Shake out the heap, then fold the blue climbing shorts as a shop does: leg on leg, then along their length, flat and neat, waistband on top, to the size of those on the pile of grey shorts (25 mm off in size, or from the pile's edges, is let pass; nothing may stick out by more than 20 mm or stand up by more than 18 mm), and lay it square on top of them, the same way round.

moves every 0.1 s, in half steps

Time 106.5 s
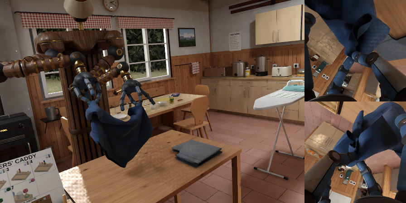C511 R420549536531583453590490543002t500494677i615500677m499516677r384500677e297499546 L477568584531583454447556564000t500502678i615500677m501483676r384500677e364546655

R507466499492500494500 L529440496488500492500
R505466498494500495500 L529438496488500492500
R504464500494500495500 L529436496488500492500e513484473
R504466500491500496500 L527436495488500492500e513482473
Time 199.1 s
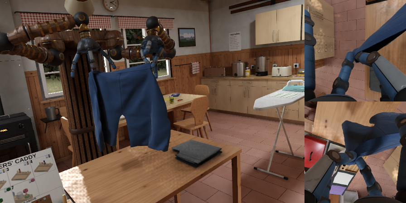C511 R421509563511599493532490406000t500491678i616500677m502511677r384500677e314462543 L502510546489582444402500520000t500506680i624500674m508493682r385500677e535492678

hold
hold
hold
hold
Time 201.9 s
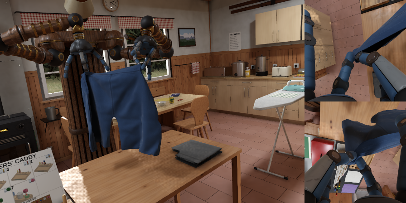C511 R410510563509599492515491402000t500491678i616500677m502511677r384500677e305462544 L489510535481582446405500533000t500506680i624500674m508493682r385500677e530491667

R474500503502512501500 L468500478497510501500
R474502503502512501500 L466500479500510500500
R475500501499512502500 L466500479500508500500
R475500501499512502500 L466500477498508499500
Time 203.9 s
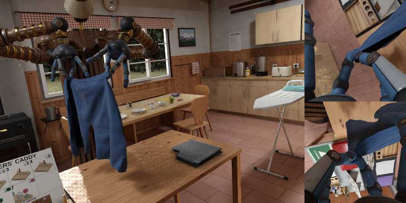C511 R386515560502600495468496405000t500491678i616500677m503511677r384500677e283463553 L451514509463582456423500564000t500506680i624500674m508493682r385500677e507490636

R484504501502514501500 L468504483497508501500
R484504501502512501500 L468504483498508499500e466490469
R484504501502512501500 L468502483500508500500
R484504501502512501500 L467504482500510500500
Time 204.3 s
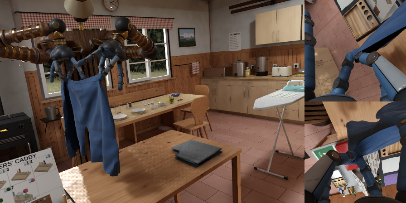C511 R382517559501600497459498409000t500491678i616500677m503511677r384500677e279463554 L444516504460582458427499568000t500506680i624500674m508493682r385500677e501489631

R484504501501512503500 L467506482498510499500
R485504499501512503500 L467504480498508499500
R485504499502512501500 L469504481499508502500
R484504501502512501500 L468506483499508502500
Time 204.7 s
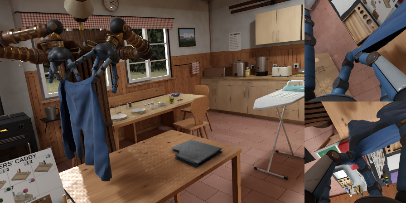C511 R378518558500600498451498413000t500491678i616500677m503511677r384500677e276464556 L436518499457582461432499573000t500506680i624500674m508493682r385500677e492488625

R486504502502512501500e486500507 L467506482498508499500
R487504500502512501500 L467504482498508499500
R487504500502512501500 L467504485500508500500
R490504502502510501500 L475504488500506500500
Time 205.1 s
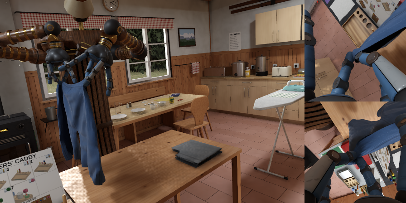C511 R375520557500600500443499418000t500491678i616500677m503511677r384500677e273464558 L428519494455582464437499578000t500506680i624500674m508493682r385500677e484488620

R495502502502508501500 L484502492498504499500
L494498499
R500498504
L502496505
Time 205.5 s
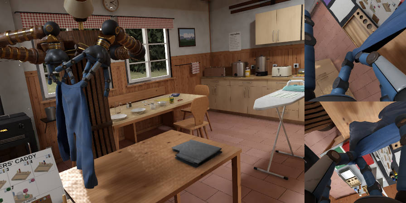C511 R374520557499600500441500419000t500491678i616500677m503511677r384500677e272464558 L427520493455582464438500578000t500506680i624500674m508493682r385500677e481487618

hold
hold
hold
hold
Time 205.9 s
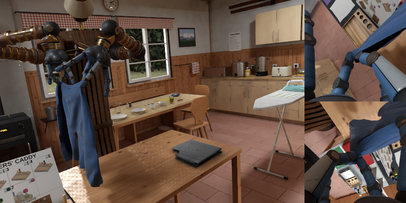C511 R374521557499600500441500419000t500491678i616500677m503511677r384500677e272464558 L427520493455582464438500578000t500506680i624500674m508493682r385500677e481487618

hold
hold
hold
hold
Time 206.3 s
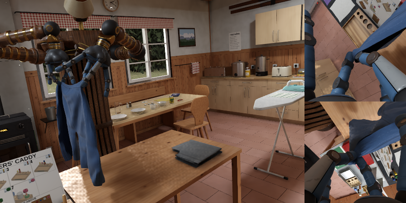C511 R374520557499600500441500419000t500491678i616500677m503511677r384500677e272464558 L427520493455582464438500578000t500506680i624500674m508493682r385500677e481487618

hold
hold
hold
hold
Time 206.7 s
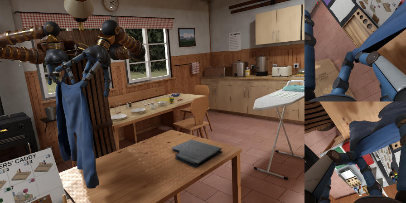C511 R374521557499600500441500419000t500491678i616500677m503511677r384500677e272464558 L427520493455582464438500578000t500506680i624500674m508493682r385500677e481487618

hold
hold
hold
hold
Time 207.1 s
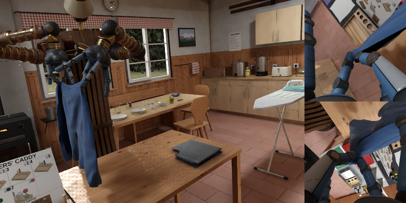C511 R374520557499600500441500419000t500491678i616500677m503511677r384500677e272464558 L427520493455582464438500578000t500506680i624500674m508493682r385500677e481487618

hold
R496510500 L495510502
R490524498498498499500 L490524498e477502487
R486538496498496499500 L487538494500502500500e473508487
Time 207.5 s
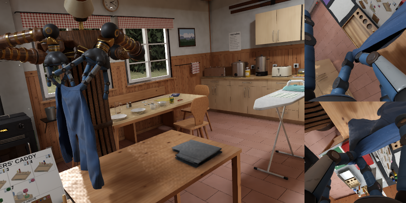C511 R373524556500600500442500418000t500491678i616500677m503511677r384500677e270466559 L425524492455582464438500578000t500506680i624500674m508493682r385500677e479488618

R488546497500496500500 L487544494e476516491
R497548501 L496550503
R507546508498498499500 L506546510
R520544518 L520544518
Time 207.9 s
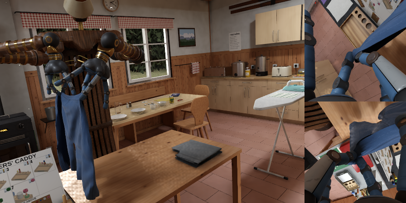C511 R373536556500600500444500417000t500491678i616500677m503511677r384500677e269474559 L425535491455582465438500579000t500506680i624500674m508493682r385500677e479493618

R529544527 L529544527
R532542531e532520480 L533540529
R533540529 L533540529
R529540527 L529540527501500498500
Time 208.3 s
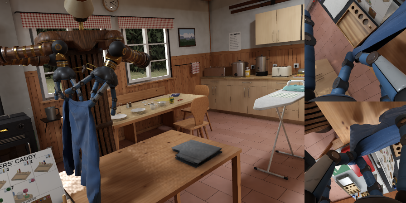C511 R380546561500600499444499417000t500491678i616500677m503511677r384500677e275478554 L432545497455582464438500579000t500506680i624500674m508493682r385500677e486501623

R527540526 L527540526504500497500
R529538527 L527538528
R530538530 L528538529501502498500e518516513
R532538531 L535538530502500496500
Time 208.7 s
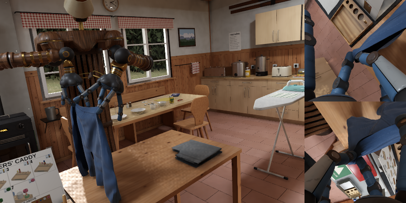C511 R386555567500600499444500417000t500491678i616500677m503511677r384500677e283484550 L438554502457583466439500579000t500506680i624500674m508493682r385500677e492507628

R533536529 L535536530504500497500
R533536529e545520484 L533536529
R533536529 L533536529501500498500
R533536529 L533536529502500496500
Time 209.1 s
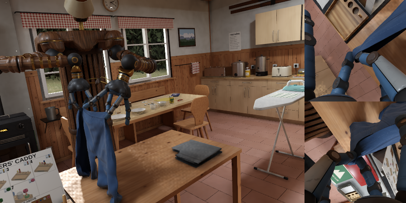C511 R394564572500600499444499417000t500491678i616500677m503511677r384500677e292489547 L446563508458585467438500579000t500506680i624500674m508493682r385500677e497512633

R532536531 L533536529504502497500
R532536531 L530534530504502497500
R533536529 L533536529
R533536529 L533536529502500496500
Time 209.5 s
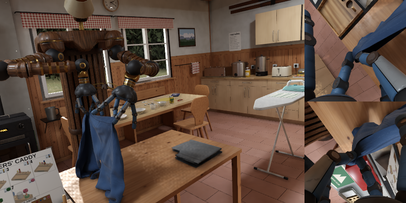C511 R401573578500600499444499417000t500491678i616500677m503511677r384500677e302496544 L453572513459586469439500579000t500506679i624500674m508493682r385500677e501517638

R532536531e545526493 L533538529e511512514
R532538531e547522494 L531536528504500497500
R533538529 L533536529504500495500
R531538528 L531538528504500495500
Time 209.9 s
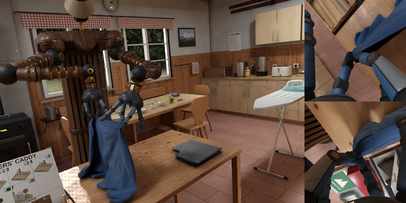C511 R408581584500600499444499417000t500491678i616500677m503511677r384500677e312502543 L460581519462588471439500579000t500506679i624500674m508493682r385500677e504520643

R529536527 L531538528504500495500
R529538527 L531536528503500495500
R531538528 L529536527503500495500
R532538531 L531536528504500495500
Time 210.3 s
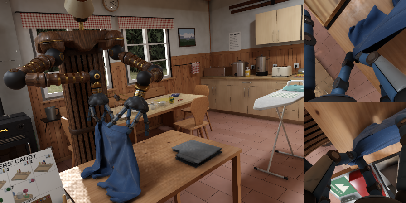C511 R415590589500600499444499417000t500491678i616500677m503511677r384500677e321509543 L467589524465590473438500579000t500506679i624500674m508493682r385500677e507524647

R533538529e547526504 L531538528e505508509
R531538528e542524504 L531538528504500497500
R531538528e543528507 L533536529503500495500
R531536528e542528509 L529538527503500495500
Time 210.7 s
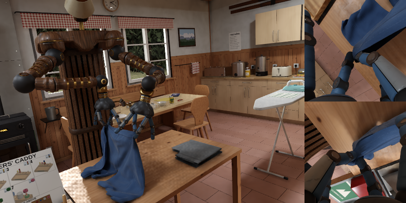C511 R422600595500600500444499417000t500491678i616500677m503511677r384500677e331515544 L474598530468591475439500579000t500506679i624500674m508493682r385500677e509527651

R531536528 L530536525504500495500
R531538528 L532536526504500495500
R529538527 L529538527504500495500
R529536527 L529538527504500495500
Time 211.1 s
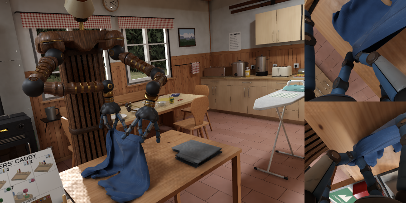C511 R429608600500600499444499417000t500491678i616500677m503511677r384500677e340522547 L481607535471593478438499579000t500506679i624500674m508493682r385500677e510530655

R531538528e541524515 L531536528503500495500
R531538528e541522515 L531536528503500495500
R531538528e539526516 L529538527505500494500
R529538527e538526518 L530538525505500494500
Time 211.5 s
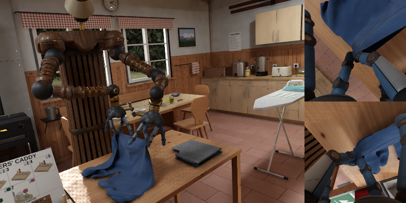C511 R436617606500600499444499417000t500491678i616500677m503511677r384500677e349527551 L488616541475595481438500579000t500506679i624500674m508493682r385500677e511533658

R529538527 L530536525505500494500
R529538527 L529536527505500494500
R529538527 L527538526505500494500
R529538527 L527538526505500494500e495502496
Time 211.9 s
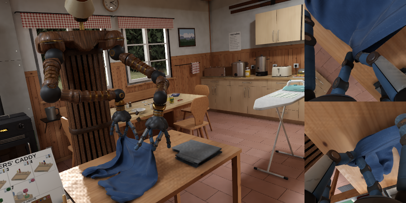C511 R443626611500600499444499417000t500491678i616500677m503511677r384500677e358534556 L495625547479596484438499579000t500506679i624500674m508493682r385500677e511535661

R531538528 L529538527505500494500
R531536528e539520525 L530536525504500491500
R531536528e539518525 L529536527506500492500
R531536528e536520526 L529534527505500494500
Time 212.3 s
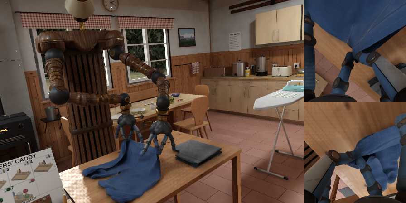C511 R451635617499600499444499417000t500491678i616500677m503511677r384500677e366539561 L502634552484598488438499579000t500506679i624500674m508493682r385500677e511537662

R531534528e535520528 L532534526505500494500
R531532528e535520530 L531532528505500494500
R531532528e536518531 L531530528505500494500
R533530529e538518531 L533530529505500494500
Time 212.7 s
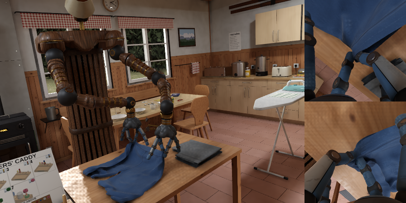C511 R458643623499600499444499417000t500491678i616500677m503511677r384500677e374543568 L510642558488599492438499579000t500506679i624500674m508493682r385500677e511538664

R534528531e537518533 L533528529503500493500
R536526532e538516536 L535526530503500493500
R536526531e538514536 L534524531505500494500
R536526532e540512537 L534524531505500494500
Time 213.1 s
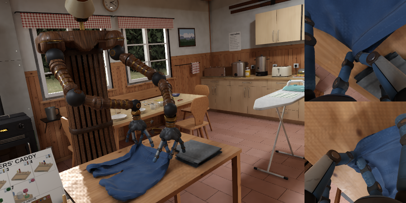C511 R467649630499600499444499417000t500491678i616500677m503511677r384500677e383546576 L518648565492600495438499579000t500506679i624500674m508493682r385500677e512540666

R534522531e537512538 L535524530505500494500
R528516524e529508532 L528518524504500495500
R518512518e522506524 L518510518502500496500
R508504511 L508502511502500496500
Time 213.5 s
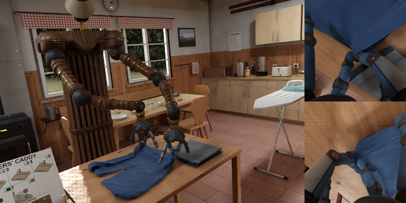C511 R473653635499600499444499417000t500491678i616500677m503511677r384500677e390548582 L525653570495600497438499579000t500506679i624500674m508493682r385500677e512541667

L500498504
hold
hold
hold
hold
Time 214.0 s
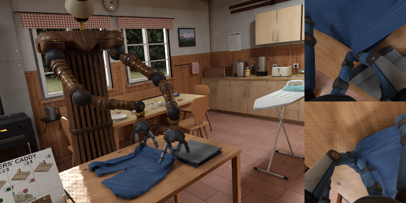C511 R473653635500600499444500417000t500491678i616500677m503511677r384500677e390548583 L525653570496600498438499579000t500506679i624500674m508493682r385500677e512541667

L497496501
hold
L496496500
hold
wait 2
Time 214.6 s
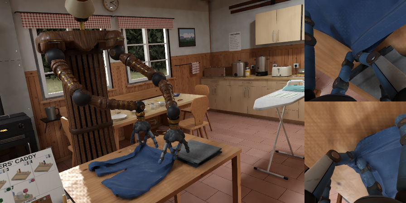C511 R473653635500600499444500417000t500491678i616500677m503511677r384500677e390548583 L524652570496600497438499579000t500506679i624500674m508493682r385500677e512541667

R497504501 L497500501
R497508501 L497504501
R499512502 L497508501501500498500
R499514502 L499510502502500496500
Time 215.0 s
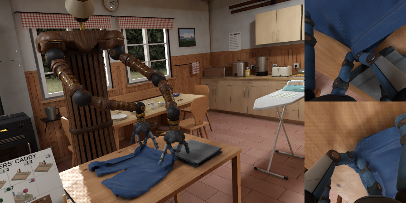C511 R474656635500600499444499417000t500491678i616500677m503511677r384500677e390549584 L525654570496600498438499579000t500506679i624500674m508493682r385500677e511541666

R499516502 L498512504502500496500
R497518501 L498512504502500496500
R496518503 L499512502502500496500
R498516504e509504509 L499512502502500496500
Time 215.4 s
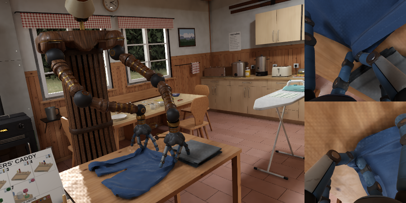C511 R474660636500600499444499417000t500491678i616500677m503511677r384500677e390551586 L525658570499600499438500579000t500506679i624500674m508493682r385500677e509542664

R499512502500500500500e510500507 L497510501
R497508501 L496506503501500498500
R497504501 L496504503
hold
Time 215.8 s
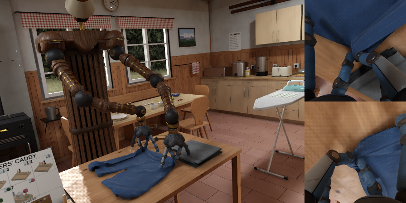C511 R474662636500600499444499417000t500491678i616500677m503511677r384500677e391551587 L525659570501600500438500579000t500506679i624500674m508493682r384500676e508542663

hold
hold
L497496501500500500500
hold
hold
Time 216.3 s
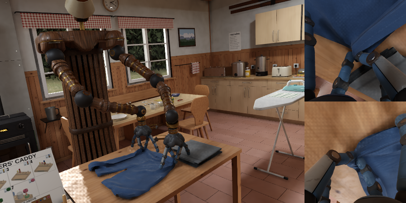C511 R474662636500600499444499417000t500491678i616500677m503511677r384500677e391551587 L525659570501600501438500579000t500506679i624500674m508493682r384500677e508542662

hold
L496498503
L497496501500500500500
L497496501
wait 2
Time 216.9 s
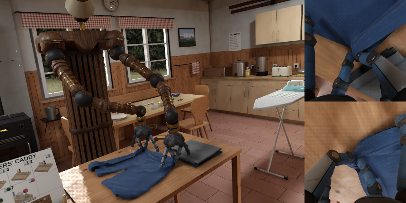C511 R474662636500600499444499417000t500491678i616500677m503511677r384500677e391551587 L525658570501600501438500579000t500506679i624500674m508493682r384500677e508542663

R497500501m497460466 Lt500466474i503500498
Rt500520484i507500497m497471476r493500497 Lt500476482m492542469r495500498
Rt500496495i517500491m497498493r480500489 Lt500502496i512500492m492512488r487500494
Rt500475502i521500488m497520501r478500487 Lt500518500i521500484m492484497r480500489
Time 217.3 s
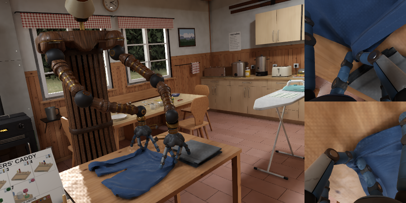C511 R474662636500600499444499417002t500488676i626500672m503510674r373500671e391551587 L525659570501600501438500579000t500507678i626500673m509493681r377500673e508542663

Rt500476501i524500483m497526503r477500484 Lt500522502i520500486m491475500r479500487
Rt500475503m498529506 Lt500522501i513500490m491474498r484500489
Rt500491501m499514503r491500493 Lt500509500m498485500r488500490
Rt500498500m500504501 Lt500501499i505500495m500497499
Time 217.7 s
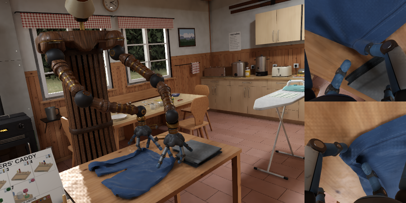C511 R474662636500600499444499417055t500462679i645500658m500537679r354500658e391551587 L525658570501600501438500579040t500530679i643500661m499470678r358500661e508542663

Rt500503500m500498500 Lm501502501
Li503500497r495500496
hold
hold
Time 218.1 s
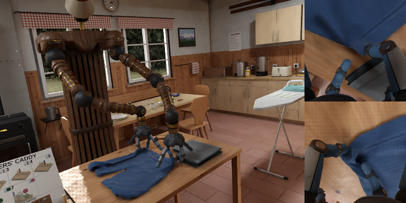C511 R474662636500600499444499417050t500465679i646500658m500535679r354500658e391551587 L525658570501600501438500579036t500528679i646500657m500472679r355500658e508542663

Lr499500499
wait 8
R497492501 L499494502
R497482501 L503486504497500501500
R497472501 L506474505
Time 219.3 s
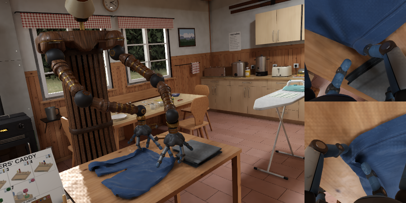C511 R474660636500600499444499417050t500465679i646500658m500535679r354500658e391551586 L526657570501600500438500579035t500528679i646500657m500472679r354500658e509542664

R497464501 L508466506499500502500
R497462501e502484486 L507462503
R496462500e504482486 L507460503
R496462498e503484488 L505462504
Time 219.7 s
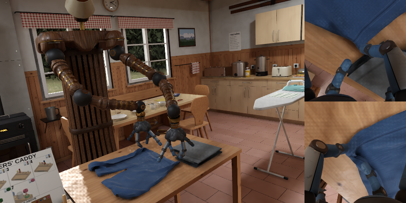C511 R474652636500600499444500417050t500465679i646500658m500535679r354500658e391548583 L528650571500600500438500579035t500528679i646500657m500472679r354500658e513539667

R496462498e502486487 L506462507
R494462499e502486487 L504460506
R494462499e500486487 L504460506
R492462498e499486488 L504462506
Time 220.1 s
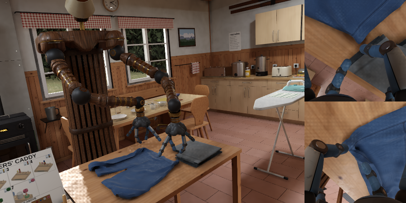C511 R473644635500600499444500417050t500465679i646500658m500535679r354500658e390545579 L530642572500600500438500579035t500528679i646500657m500472679r354500658e517536671

R490464498e497486488 L502462505
R490464493e496484485 L502460505
R490462493 L503460508
R489462495 L501462507
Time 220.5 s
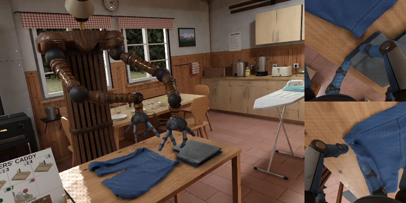C511 R472636634500600499444500417050t500465679i646500658m500535679r354500658e389542576 L531634573500600500438500579035t500528679i646500657m500472679r354500658e521533674

R486464496 L501462507
R488470497 L499468506
R493478497 L497476505e506486496
R495488497 L496486503
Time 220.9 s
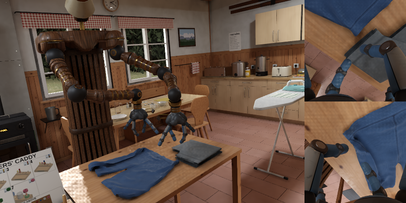C511 R470630633500600499444500417050t500465679i646500658m500535679r354500658e387540573 L531627574500600500438500579035t500528679i646500657m500472679r354500658e523530676

hold
hold
hold
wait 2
R496498500
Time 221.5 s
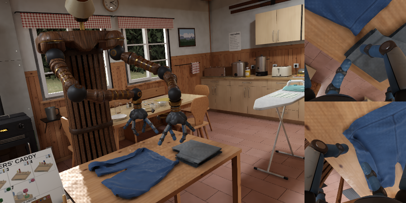C511 R470629633500600499444499417050t500465679i646500658m500535679r354500658e387540573 L531627574500600500438500579035t500528679i646500657m500472679r354500658e524530676

R493498497e500494496 L497498501
hold
hold
hold
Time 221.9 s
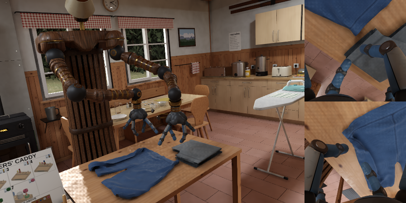C511 R469629632500600499444499417050t500465679i646500658m500535679r354500658e387539572 L531627574500600500438500579035t500528679i646500657m500472679r354500658e524530676

R486496496500494500500 L498496504
R474492490500488500500 L498496508
R460488481500480500500 L499494511
R449488476500474500500e465480466 L501494512
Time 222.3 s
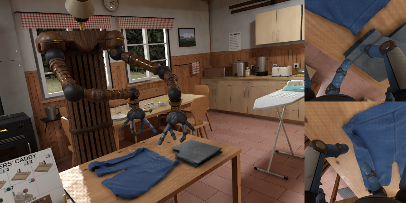C511 R465628630500600499452499412050t500465679i646500658m500535679r354500658e383538569 L532626576500600500438500579035t500528679i646500657m500472679r354500658e524530677

R446488474500472500500e464474463 L503494512
R448486473500472500500e463476467 L502494514
R449488476502472501500e462478469 L502494514
R448490475501472503500e464476469 L502494514
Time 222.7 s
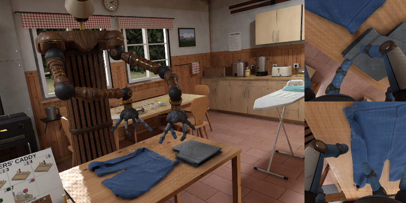C511 R453625624501600500472500404050t500465679i646500658m500535679r354500658e374532561 L533625578500600500438500579035t500528679i646500657m500472679r354500658e526529680

R448490475499472502500e463476471 L502494514
R448490473500472500500e463472471 L502494514
R448492475502472501500 L502494514
R450492474501474503500 L502494514
